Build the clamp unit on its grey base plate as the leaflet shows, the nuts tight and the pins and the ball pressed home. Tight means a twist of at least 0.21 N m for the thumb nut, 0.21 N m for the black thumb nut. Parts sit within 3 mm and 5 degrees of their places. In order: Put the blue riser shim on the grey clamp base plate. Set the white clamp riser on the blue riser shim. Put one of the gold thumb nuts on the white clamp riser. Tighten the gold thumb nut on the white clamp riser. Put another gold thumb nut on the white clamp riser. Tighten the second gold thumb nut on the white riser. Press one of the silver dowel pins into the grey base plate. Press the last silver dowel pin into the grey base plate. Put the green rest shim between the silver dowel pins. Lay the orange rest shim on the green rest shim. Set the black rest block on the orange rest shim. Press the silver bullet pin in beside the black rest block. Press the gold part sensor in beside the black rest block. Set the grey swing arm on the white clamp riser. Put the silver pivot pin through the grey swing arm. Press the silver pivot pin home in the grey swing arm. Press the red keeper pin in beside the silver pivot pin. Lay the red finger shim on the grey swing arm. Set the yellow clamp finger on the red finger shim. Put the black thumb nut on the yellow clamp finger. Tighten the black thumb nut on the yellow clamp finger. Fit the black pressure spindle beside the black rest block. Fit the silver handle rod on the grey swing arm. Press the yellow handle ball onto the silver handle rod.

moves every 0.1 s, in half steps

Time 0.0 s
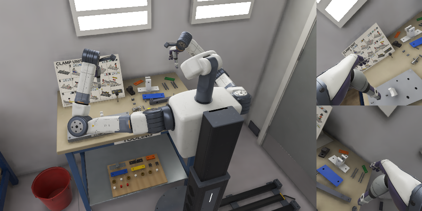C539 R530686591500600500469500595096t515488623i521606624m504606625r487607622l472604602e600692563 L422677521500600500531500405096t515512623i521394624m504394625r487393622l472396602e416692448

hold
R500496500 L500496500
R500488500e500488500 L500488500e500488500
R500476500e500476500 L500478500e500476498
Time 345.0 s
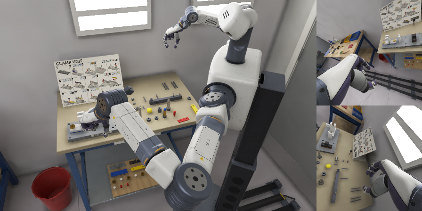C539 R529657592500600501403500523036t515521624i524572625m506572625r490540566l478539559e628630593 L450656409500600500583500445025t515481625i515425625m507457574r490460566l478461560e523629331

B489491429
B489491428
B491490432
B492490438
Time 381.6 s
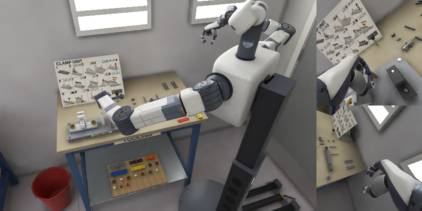C539 R585657608500600501415500553036t515521624i524572625m506572625r490540566l478539559e683629575 L430737523505600504531502405004t518467606i518441608m506455563r490457556l478458550e472666429

L500510500
L500510500
L500512500
L500514500
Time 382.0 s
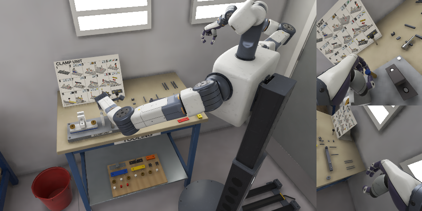C539 R585657608500600501415500553036t515521624i524572625m506572625r490540566l478539559e683629575 L430739523505600504532502405004t518467606i518441608m506455563r490457556l478458550e473667430

L500512500
L500510500e499498506
hold
L500500500
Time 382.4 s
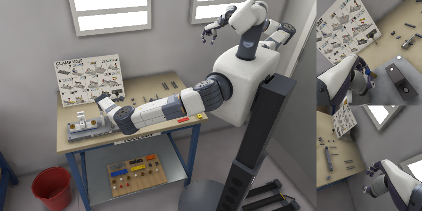C539 R585657608500600501415500553036t515521624i524572625m506572625r490540566l478539559e683629575 L430740523505600504532502405004t518467606i518441608m506455563r490457556l478458550e473667431

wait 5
Lt500497499i501505498
Lt500499500i500502499
Lt500501500i500499500
Lt500503500i500497500
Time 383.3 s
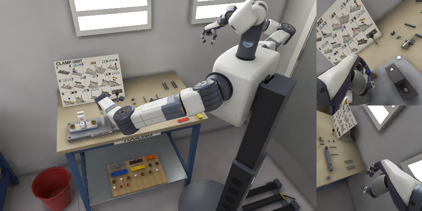C539 R585657608500600501415500553036t515521624i524572625m506572625r490540566l478539559e683629575 L430740523505600504531502405005t518467607i518441608m506455563r490457556l478458550e473667431

L500500500t500505500i500496500
Lt499508500i499492500m500501504r500501502l500501501
Lt499504500m500502507r500502506l501502505
Lm500502508r500501504l500502504
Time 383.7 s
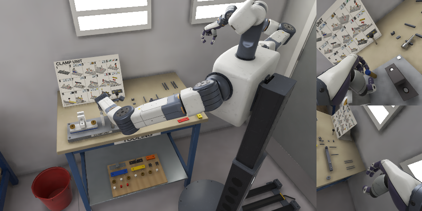C539 R585657608500600501415500553036t515521624i524572625m506572625r490540566l478539559e683629575 L430740523505600504531502405015t518475606i517433608m506456567r490458558l478459552e473667431

Lm500500506r500503504l501501506
Lm500499504r500502504
L500498500l501501504
L500494500m500500502l500500502
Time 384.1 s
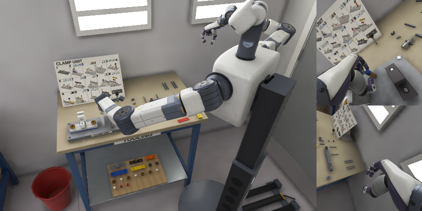C539 R585657608500600501415500553036t515521624i524572625m506572625r490540566l478539559e683629575 L430740523505600504532502405016t518474606i517432608m506456573r490461564l479461558e473667431

L500486500r500500502l500500501
L500478500r500499501
L500472500r500499501
L500476500
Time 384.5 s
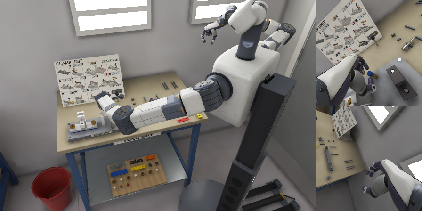C539 R585657608500600501415500553036t515521624i524572625m506572625r490540566l478539559e683629575 L430736523505600504532502405015t518474606i517432608m506457574r490460565l479461559e472665429

L500486500r500500501
L500494500
hold
L500498500
